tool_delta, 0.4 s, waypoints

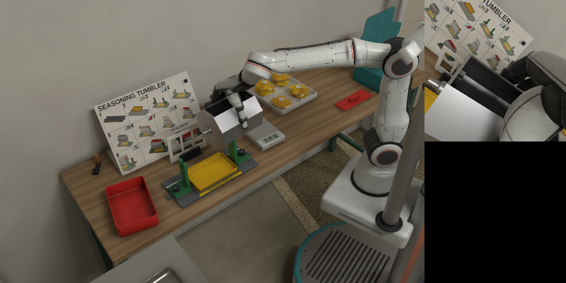R 0 949 1222, 0 100 0, -61 0 79, 136, tips 21 -17 174, 30 153 174, 6 151 178, -18 151 172, -40 148 145. Base. Camera 1218, -4 66 75, 100 7 0

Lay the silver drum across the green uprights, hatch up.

R502497497500500500496t497535504i500475506m500480502r501491502 B528589480
